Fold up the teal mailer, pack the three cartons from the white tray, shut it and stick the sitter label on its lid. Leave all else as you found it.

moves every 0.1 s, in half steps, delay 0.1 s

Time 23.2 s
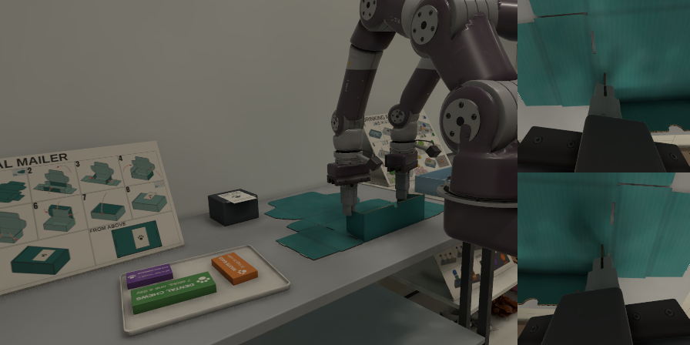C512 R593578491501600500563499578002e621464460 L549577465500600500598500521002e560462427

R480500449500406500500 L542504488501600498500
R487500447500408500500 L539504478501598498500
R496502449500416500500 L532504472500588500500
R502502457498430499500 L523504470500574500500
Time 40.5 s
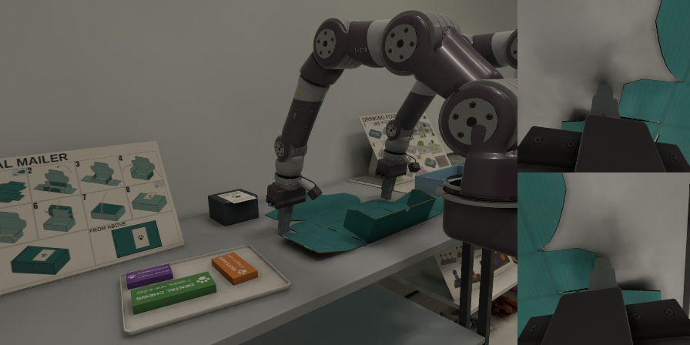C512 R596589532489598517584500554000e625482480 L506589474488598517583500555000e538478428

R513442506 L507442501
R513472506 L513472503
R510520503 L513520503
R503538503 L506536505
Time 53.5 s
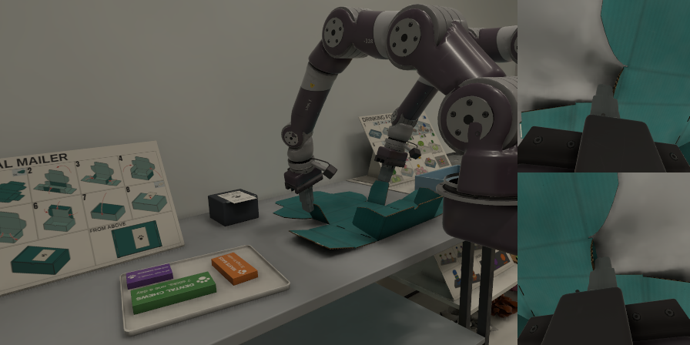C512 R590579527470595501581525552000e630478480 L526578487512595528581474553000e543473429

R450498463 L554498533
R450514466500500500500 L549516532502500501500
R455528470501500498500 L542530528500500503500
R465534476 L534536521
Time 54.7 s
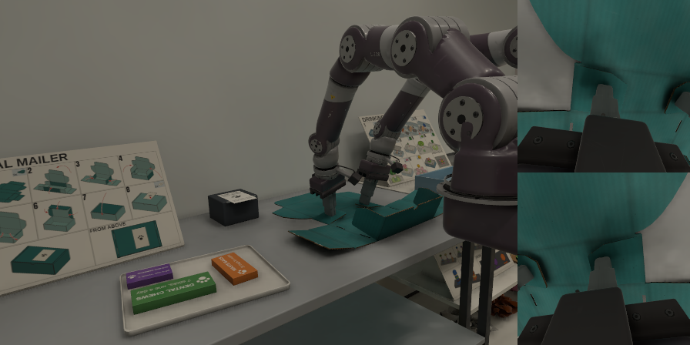C512 R574585518471596502582524553000e619480475 L541585497510596527581476554000e552478436

R538436520 L465434473
R543430526504500493500 L459432468495500506500
R542432531510500485500 L465434465490506512500
R514450539519500477500 L507448451479530516500
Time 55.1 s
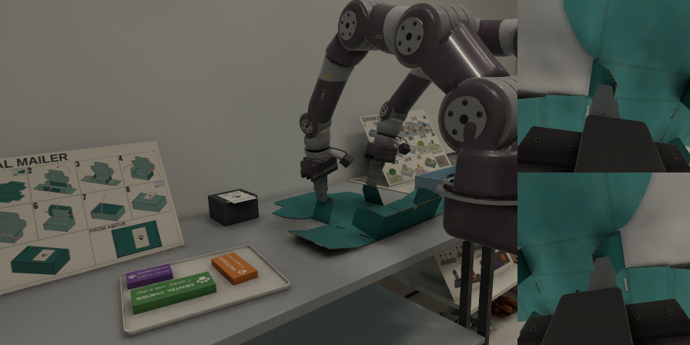C512 R582573522473596504582520553000e624473474 L534572491507596526582479553000e551470431

R486472544525502471500 L557464436470558517500
R483486530520502480500 L580476431469572515500
L587484432473578514500
L590492437485584508500
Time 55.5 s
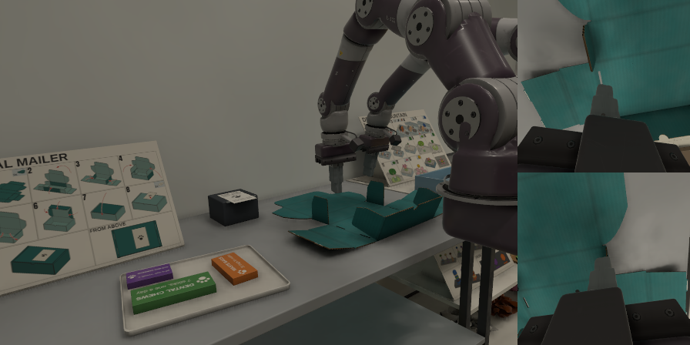C512 R581568529488598517584500554000e620471472 L548565476501600503600499508000e562459426

L591500443495588503500
L591506446497590500500
L591508446498590499500
L591508446498590499500
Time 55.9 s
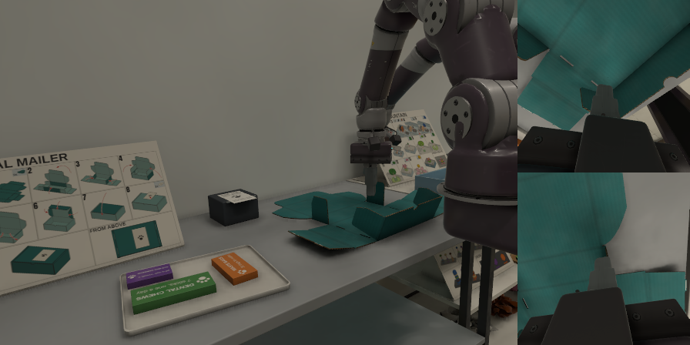C512 R581568529488598518584500554000e620471472 L565566466499600500588501452000e569455422

L584506451498584499500
L553502469500552500500
L519500487
hold
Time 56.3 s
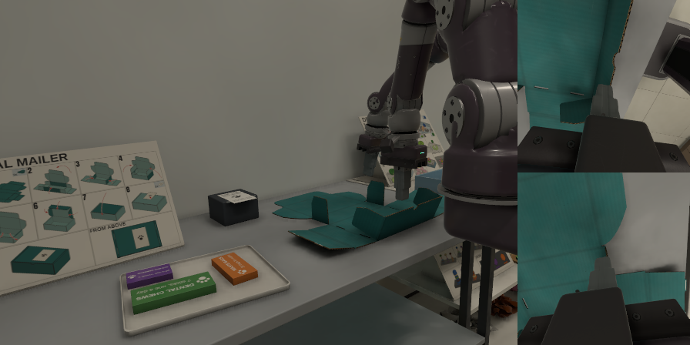C512 R581568529488598518584500554000e620471472 L579567458499600501555501417000e578452418

hold
hold
hold
L500498497500502500500
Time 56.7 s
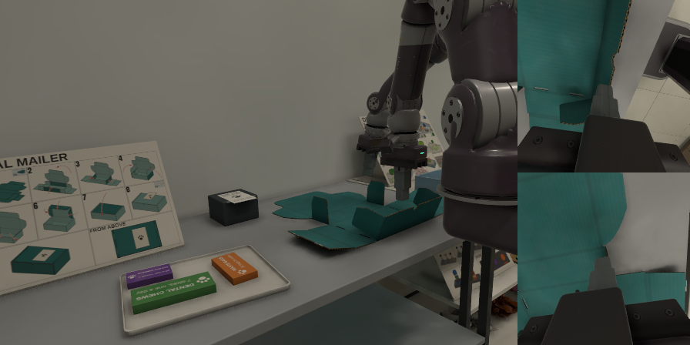C512 R581568529488598518584500554000e620471472 L579567458500600500556500417000e578452418

L500498497
R500498497
hold
hold
R504518501500500500540 L506524502500500500540
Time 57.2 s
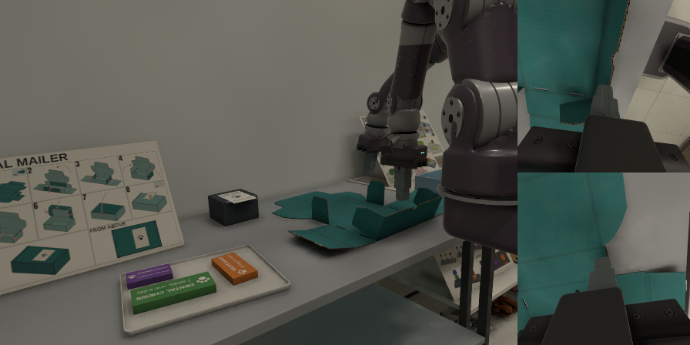C512 R581568529488598518584500554000e620471472 L579567458500600500555500416000e578452418

R507538504 L510548503
R506544502 L506554502
R503536500 L503546500
R500518497 L500526497
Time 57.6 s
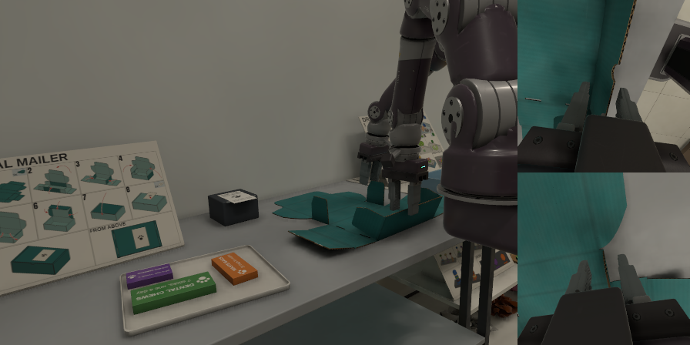C512 R582575530489598517584500554040e620475474 L580577459500600500555500416040e579458424

R500502497
hold
hold
R501498498500498500460 L501498498500498500460
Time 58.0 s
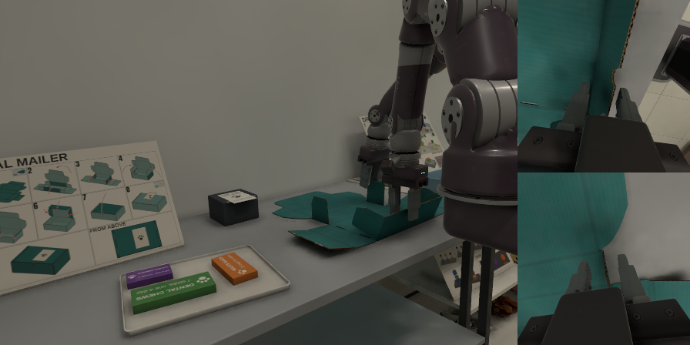C512 R582577530488598518584500554040e619477475 L580579459500600500555500416040e579460426

hold
hold
hold
R499498504503502500500
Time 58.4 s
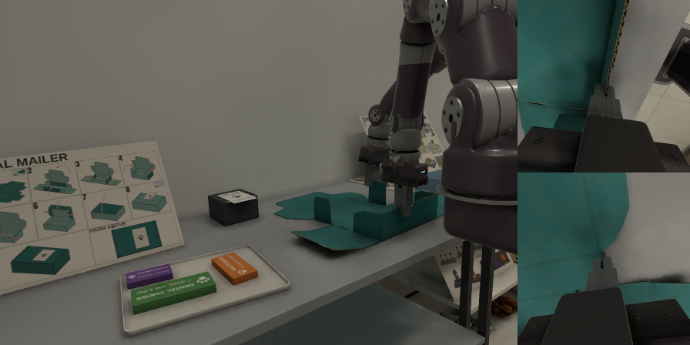C512 R582577529488598516584501555002e619476475 L580578460499600502556502417003e579460425

hold
hold
R486498501504504501500 L480502496495504496500
R476498498504508501500 L457500501494508498500
